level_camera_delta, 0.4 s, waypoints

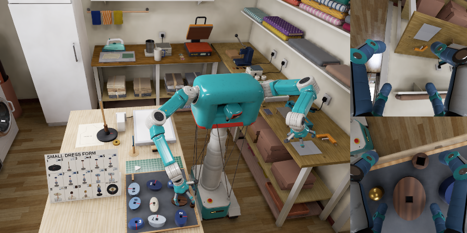R 106 1194 873, 36 93 -2, -72 26 -64, 109, tips 0 -61 124, 61 0 123, 0 61 123, -60 0 123. L 712 882 1038, 55 77 33, -83 44 34, 84, tips 0 48 123, 49 0 123, 0 -49 123, -49 0 123. Base. Camera 1257, 2 60 80, 100 -4 0

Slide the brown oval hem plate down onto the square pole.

R501524499500500500499t500500500i500500501m500500500r500500500 L500500500500500500501i500500500m500500500r500500500 B500500500
